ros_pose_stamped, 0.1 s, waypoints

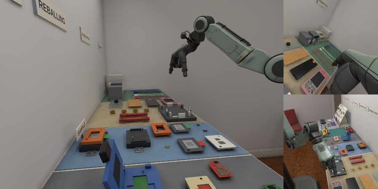R 391 -471 188, 9 -6 -99, 18 -98 7, 81, tips 20 -13 147, 20 121 150, 8 52 90, -13 48 80. Base. Camera 764 299 234, -21 -96 -20, -98 22 -2
pose: {position: {x: 0.3909, y: -0.4708, z: 0.1878}, orientation: {x: 0.994, y: 0.091, z: 0.040, w: 0.033}}
gripper: {position: 0.0806}
thumb: {thumb_x: 0.0195, thumb_y: -0.0130, thumb_z: 0.1475}
index: {index_x: 0.0198, index_y: 0.1207, index_z: 0.1497}
middle: {middle_x: 0.0078, middle_y: 0.0525, middle_z: 0.0897}
ring: {ring_x: -0.0132, ring_y: 0.0481, ring_z: 0.0803}
base: {forward: 0.0000, left: 0.0000, turn_left: 0.000}

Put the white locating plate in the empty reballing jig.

pose: {position: {x: 0.3909, y: -0.4709, z: 0.1616}, orientation: {x: 0.994, y: 0.091, z: 0.041, w: 0.033}}
gripper: {position: 0.0810}
thumb: {thumb_x: 0.0193, thumb_y: -0.0128, thumb_z: 0.1476}
index: {index_x: 0.0197, index_y: 0.1251, index_z: 0.1481}
middle: {middle_x: 0.0078, middle_y: 0.0528, middle_z: 0.0892}
ring: {ring_x: -0.0130, ring_y: 0.0481, ring_z: 0.0806}
base: {forward: 0.0001, left: 0.0000, turn_left: 0.000}
